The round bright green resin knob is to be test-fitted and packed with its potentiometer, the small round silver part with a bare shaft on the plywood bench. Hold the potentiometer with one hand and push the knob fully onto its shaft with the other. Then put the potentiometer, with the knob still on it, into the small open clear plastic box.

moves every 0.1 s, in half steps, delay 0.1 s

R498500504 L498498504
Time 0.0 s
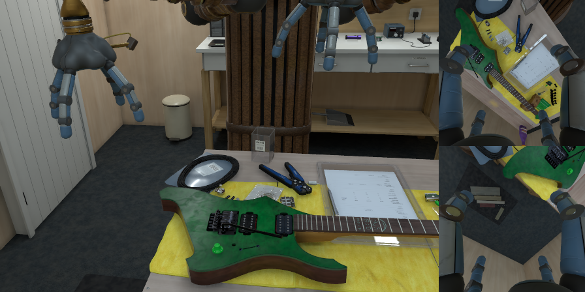C526 R430577463503600494471495404195t500390679i609500679m500609679r391500679e520518513 L563552482492600494515507599195t500610679i610500679m500390679r390500679e667503512

Ri503500499r497500499
Ri513500494r487500494
Ri523500489r477500489
Ri526500486r474500486
Ri523500486r477500486
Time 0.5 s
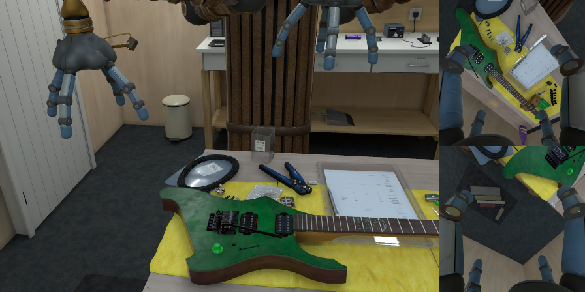C526 R430577463503600494471495404195t500390679i630500670m500609679r370500670e521518513 L564552482492600495515507599195t500610679i610500679m500390679r390500679e667503512

Ri516500488r484500488
hold
hold
Ri502500498r498500498
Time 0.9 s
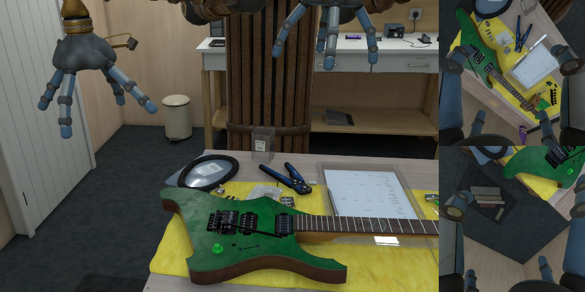C526 R430577463503600494471495404195t500390679i645500659m500609679r355500659e521518513 L564552482492600495515507599195t500610679i610500679m500390679r390500679e667504512

Li503500499r497500499
Li513500495r487500495
Li523500489r477500489
Li529500483r471500483
Li523500484r477500484
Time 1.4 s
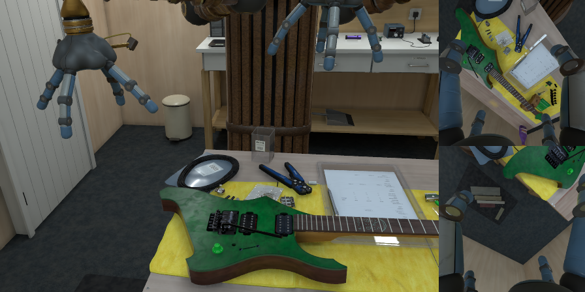C526 R430577463503600494471495404195t500390679i646500657m500609679r354500657e521518513 L564552482492600495515507599195t500610679i626500672m500390679r374500672e667504512

Li515500489r485500489
Li508500493r492500493
Li504500497r496500497
Rt500501500 Lt500499500m500501500
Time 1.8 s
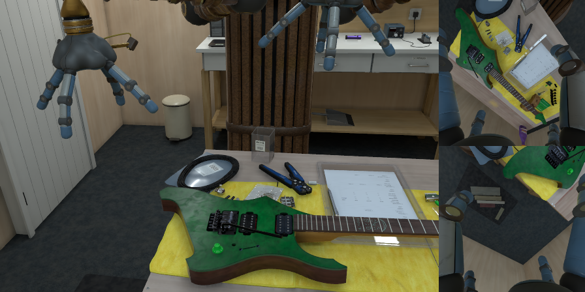C526 R430577463503600494471495404195t500390679i646500657m500609679r354500657e521518513 L564552482492600495515507599195t500610679i645500658m500390679r355500658e667504512

R500500504t500506500m500494500 L497500501t500494500m500506500
R505502504t500512500m500489500 L497500497503500503500t500489500m500512500
R510508507t500512500m500489500 L498502490505498509500t500488500m500512500
R519514511500498500500t500509500m500489500 L501506483509496513500t500491500m500511500
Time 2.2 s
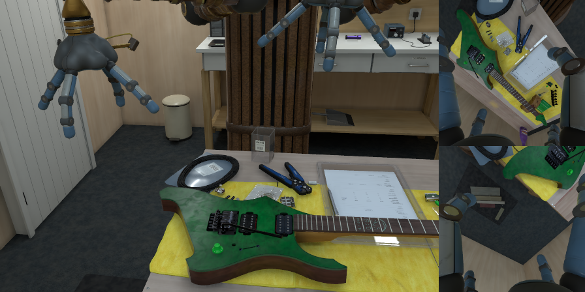C526 R431578463503600494471495404178t500401679i646500657m500599679r354500657e522519514 L563552481489599497515505599179t500599679i646500657m500401679r354500657e668506512

R528522515t500506500m500489500 L502510477512496517500t500494500m500511500
R535528516t500504500m500489500 L502512470514496522500t500495500m500511500
R538530517502498501500t500505500m500489500 L502512468517494525500t500495500m500511500
R540530518t500506500m500489500 L501514465517494525500t500493500m500511500
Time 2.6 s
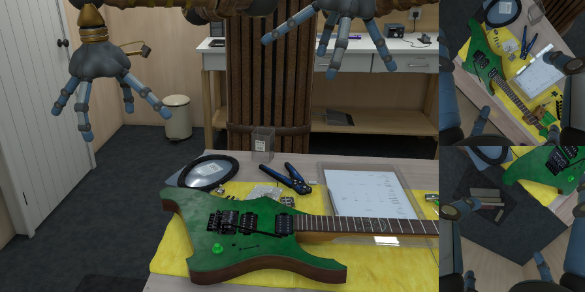C526 R439584466503600495473496404159t500408679i646500657m500587679r354500657e530522517 L564555474474596507511495599158t500592679i646500657m500414679r354500657e672518511

R542532519502498501500t500508500m500489500 L501516463517494525500t500492500m500511500
R542534519t500508500m500489500 L501516463519494526500t500492500m500512500
R542534519502498501500t500508500m500489500 L501514465518494528500t500492500m500512500
R542532519t500508500m500489500 L501514465518494528500t500492500m500512500
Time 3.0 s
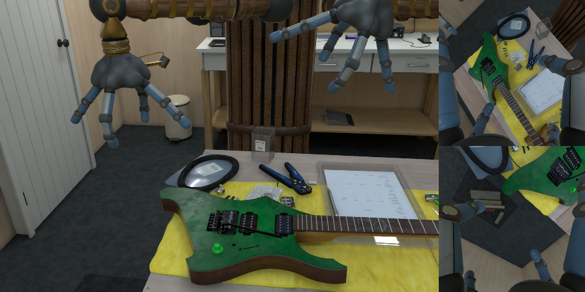C526 R448590469502600495474496404139t500417679i646500657m500576679r354500657e537525520 L564558467457588518509484598138t500583679i646500657m500425679r354500657e674529510

R542532519500498500500t500508500m500488500 L501516465517494525500t500492500m500512500
R540532518500496500500t500508500m500488500 L501516465517492525500t500492500m500512500
R539532520t500508500m500488500 L499516464517492525500t500492500m500512500
R541534521503498499500t500509500m500487500 L501516463519494526500t500490500m500512500
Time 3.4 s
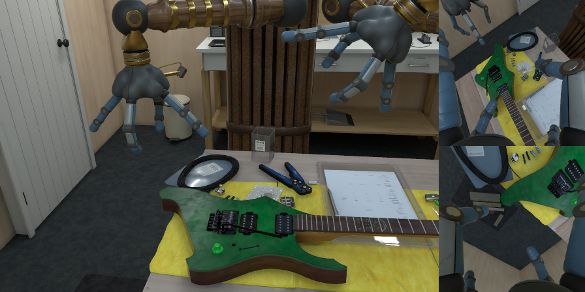C526 R457598473502600496476496403116t500426679i646500657m500562679r354500657e547529525 L564561459439574527508472596115t500573679i646500657m500439679r354500657e674544510

R542534519t500511500m500487500 L501516465519494526500t500489500m500512500
R543532517502498501500t500512500m500487500 L501516465517494525500t500488500m500513500
R542532519t500512500m500487500 L499516464517494525500t500488500m500513500
R544532520502498501500t500513500m500487500 L498516466519494526500t500487500m500513500
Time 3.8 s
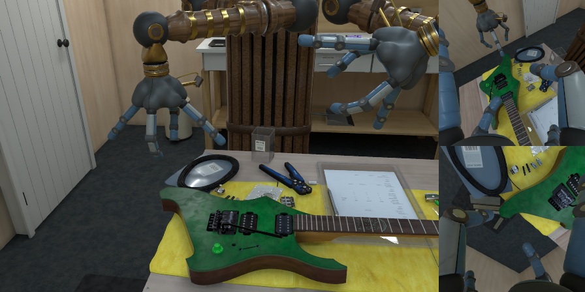C526 R467605477501600497477497403088t500439679i646500657m500547679r354500657e555534530 L564564450424556534511461591087t500560679i646500657m500453679r354500657e671558510

R542532519t500513500m500487500 L500518467519494526500t500487500m500513500
R542534519500498500500t500513499m500487499 L500518467519492526500t500487500m500513500e474546495
R542534519500496500500t500513499m500486499 L498516466516492527500t500487500m500506500
R540530518t500513500m500487500 L500514467517494525500t500487499m500506499
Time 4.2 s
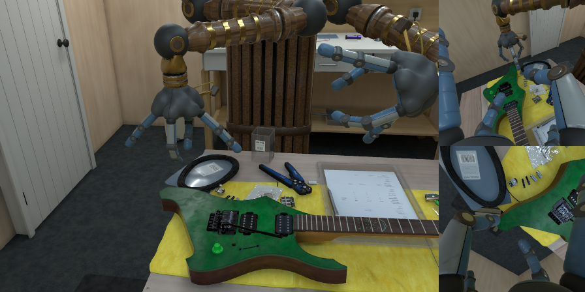C526 R477613480501600497479498402057t500455679i646500657m500532679r354500657e563538537 L564567442413534536516450585056t500544679i646500657m500468680r354500657e666569509

R540532518503498499500t500511500m500488500e525528527 L500516467519494526500t500487499
R542534519t500511500m500494500 L496518465519492526500t500497499i499500500m500507498r501500500
R542534519502498501500t500512500m500495499 L497518463519492526500t500492496i497500503m500516493r503500503
R542532519t500512500 L498516466519494526500t500497500i500500499m500500501r500500499
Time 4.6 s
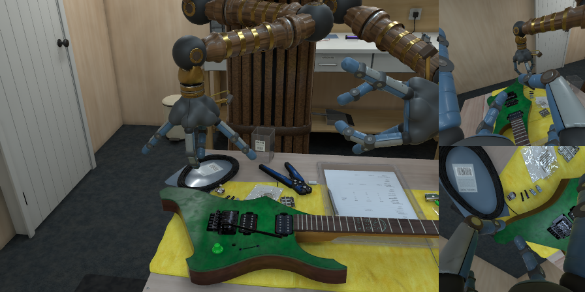C526 R486620484501600499480499402031t500470679i646500657m500520679r354500657e570543544 L564571433407511535523443579039t500532678i645500658m500474678r355500658e659578508

R542530519500498500500t500501499m500495498 L499516469517494525500t500495499i499500501m500504498r501500501
R540530518t500507495i495500504m500486492r505500504 L498516471517494525500t500491497i496500503m500510495r504500503
R535528516502498501500t500504500i501500500m500501500r499500500 L496514474516494523500t500500502i503500497m500495502r497500497
R527522512t500507498i498500502m500494497r502500502 L497512479513494519500t500499500i504500497m500500499r496500497
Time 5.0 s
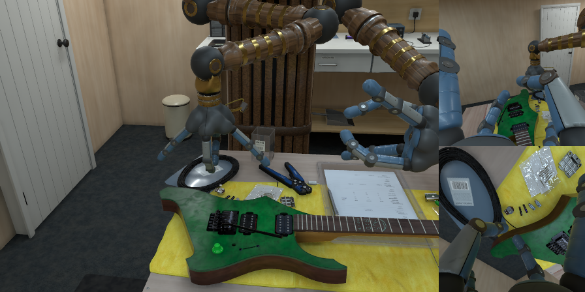C526 R496628487500600499482499402014t500478676i644500659m500512675r356500659e576547552 L564574425406488532532438571021t500524676i640500663m500483674r360500663e650586507

R521516512501498498500t500510496i494500505m500489494r506500505 L498506486509496513500t500505503i503500497m500488505r497500497
R514510508t500499502i501500499m500505503r499500499 L497504492505498509500t500502501i505500496r495500496
Rt500500501i501500499m500501501r499500499 L497500497503498503500i504500497r496500497
R500500504t500503499i497500503m500497498r503500503
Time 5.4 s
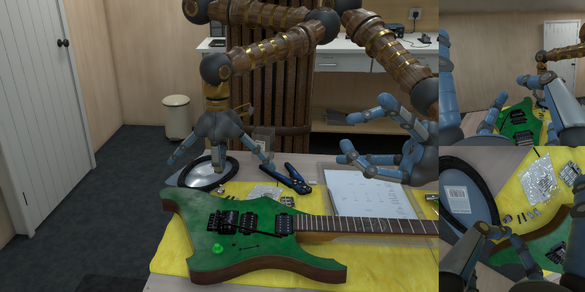C526 R500631489500600500483500402005t500485676i642500661m500510674r358500661e579548556 L564575422407477528536437568034t500528678i643500660m500474678r357500660e644589506

Rt500498502i503500498m500507503r497500498 L498496504500500500500
Rt500497502
Rm500510505
hold
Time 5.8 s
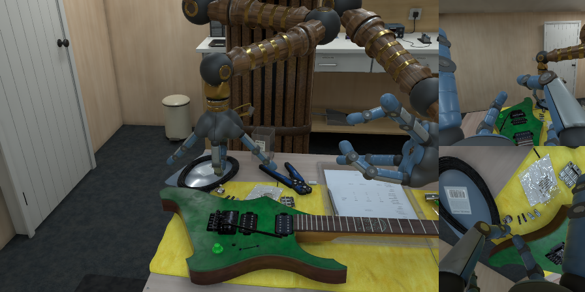C526 R500631489500600500483500402016t500482678i644500659m500517678r356500659e579548557 L564575421407477528536436568036t500528679i645500659m500472679r355500659e644589506

Rr498500498 L498498505
R497496503 L497496507
L497496507
Rr497500497
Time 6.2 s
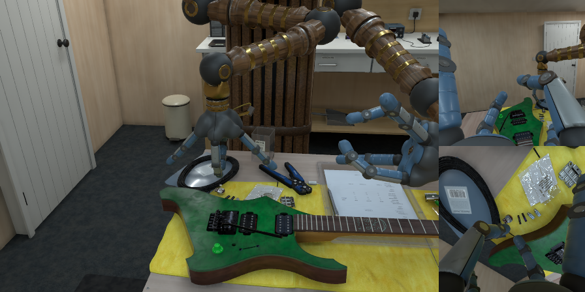C526 R500631489500600500483500402017t500482679i644500659m500518679r356500659e579548556 L564575422407477528536436568036t500528679i645500659m500472679r355500659e644589506

R498500504r497500497
hold
hold
R498506504 L496496505
R499514508
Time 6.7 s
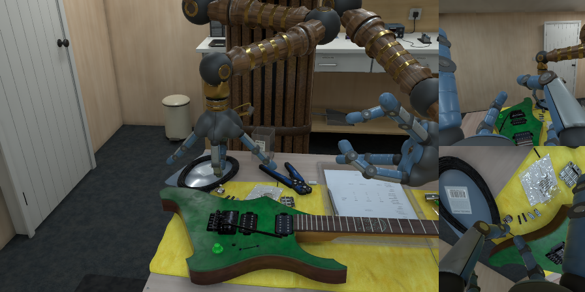C526 R500631489500600500483500402017t500482679i644500659m500518679r356500660e579548557 L564575422407477528536436568036t500528679i645500659m500472679r355500659e645590506

R498524510 L498498504
R499534513499500502500
R499540513e499534506
R497538512
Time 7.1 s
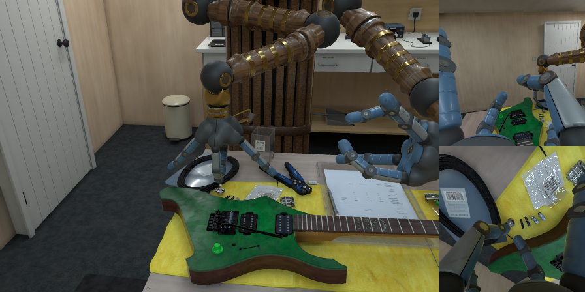C526 R500638491500600500483500402017t500482679i644500659m500518679r356500660e579551558 L564575422407477528536436568036t500528679i645500659m500472679r355500659e645590506

R497532507
R498526504
R498520504
R498512504
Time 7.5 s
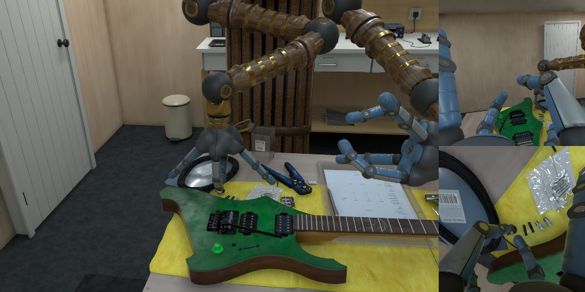C526 R500645492500600500483500402017t500482679i644500659m500518679r357500660e579556558 L564575422407477528536436568036t500528679i645500659m500472679r355500659e645590506

R499506502
hold
hold
R497496503t500501500m500499500r498500498
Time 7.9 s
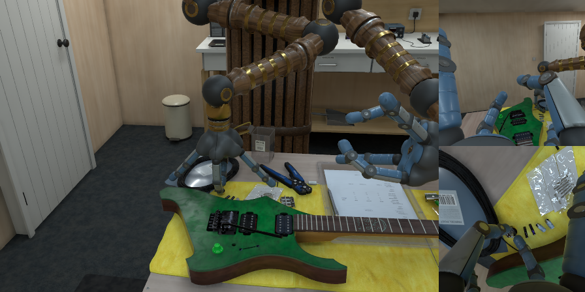C526 R500646492500600500483500402017t500482679i644500659m500518679r357500660e579557559 L564575422407477528536436568036t500528679i645500659m500472679r355500659e645590506

R497496501501498498500t500504500m500496500
hold
Rt500505500m500495500r497500497
Rt500505500m500495500
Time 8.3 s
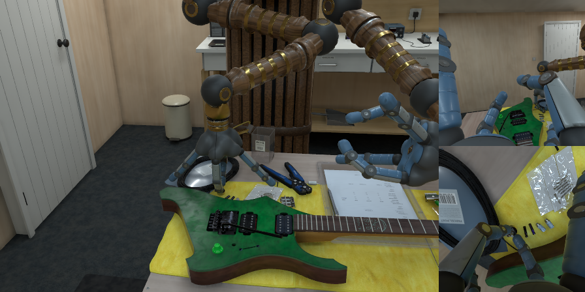C526 R500646492500600500483500401011t500485679i644500659m500515679r358500661e578557558 L564575422407477528536436568036t500528679i645500659m500472679r355500659e645590506

R498498504m500495500
Rt500505500m500495500
Rt500501500m500498499
Rt500503498i500500499m500494496r497500497
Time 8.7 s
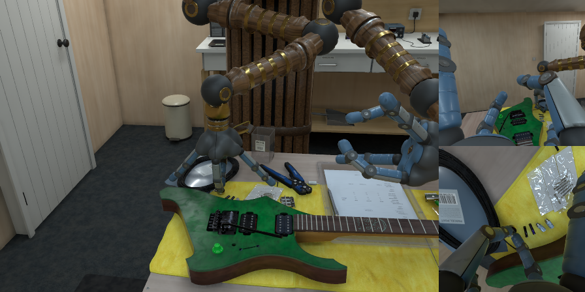C526 R500646492500600500484500401003t500489680i644500659m500512680r358500661e578557558 L564575422407477528536436568036t500528679i645500659m500472679r355500659e645590506

R499500502t500506496i497500503m500489493r501500500
R499500502498502499500t500508495i493500506m500487492r505500504
R499500502i492500506r507500505
Ri491500507r506500504
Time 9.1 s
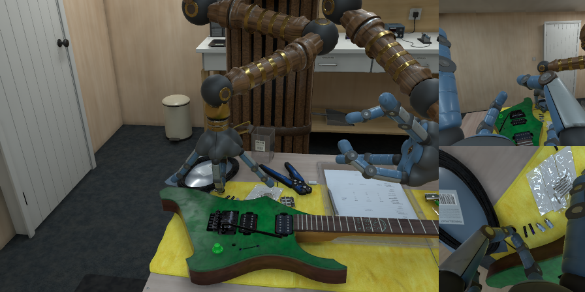C526 R500646492501600500483500402001t500490678i638500664m500510678r366500667e578557558 L564575422407477528536436568036t500528679i645500659m500472679r355500659e645590506

Ri492500505m500489494r504500502
Ri493500505
R499498502r497500498
R499490502i494500504r496500497
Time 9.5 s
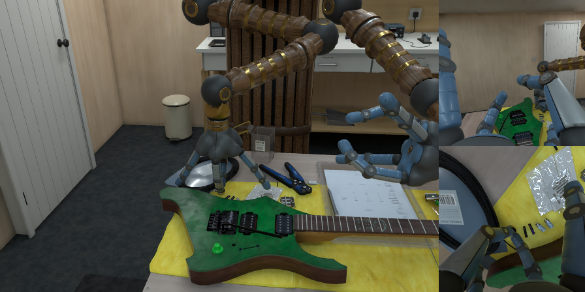C526 R500646492501600500483500402001t500490678i630500670m500510678r375500674e578557558 L564575422407477528536436568036t500528679i645500659m500472679r355500659e645590506

R499478502i497500501
R500462500
R502446495498500495500i499500500r495500497
R513436477497502483500i495500503e483454466
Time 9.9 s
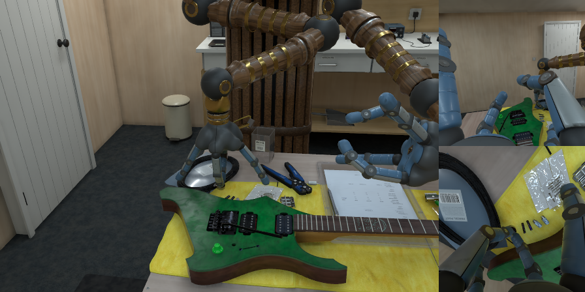C526 R500640491501600499483499402001t500490678i626500672m500510678r377500674e579554558 L564575422407477528536436568036t500528679i645500659m500472679r355500659e645590506

R520432461495502473500i493500504
R528428443491502463500 L497498503
R533424432489504456500
R535422428488504453500
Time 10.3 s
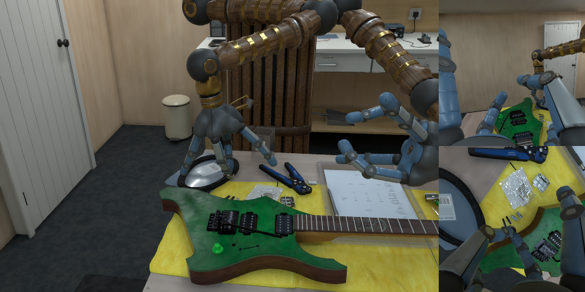C526 R508622479527596493480498402001t500490678i619500676m500510678r371500671e571535545 L564575422407477528536436568036t500528679i645500659m500472679r355500659e645590506

R537422429489504451500
R537422429487504450500e430436442
R537422429487504450500e431444449
R539424430487504452500e429450452
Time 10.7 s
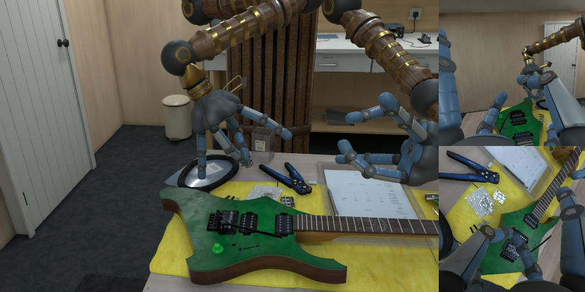C526 R517605462559579484476498403001t500490678i619500676m500510678r371500671e556519534 L564575422407477528536436568036t500528679i645500659m500472679r355500659e645590506

R539424430487504452500e430456457
R539424430487504450500e427466458
R539424428487504450500
R539424428487504450500
